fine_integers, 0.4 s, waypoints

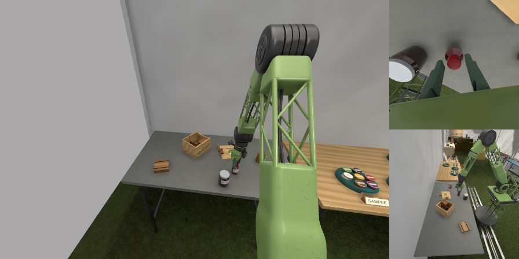R 693 -36 83, 0 0 -100, 76 -65 0, 45. Base. Camera 29 200 775, 84 5 -54, 5 -100 0
69314,-3629,8287,28495,13166,48,4525,0,0,0

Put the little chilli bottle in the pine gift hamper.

69336,-3627,8299,28525,13180,-80,2255,-1,-5,0
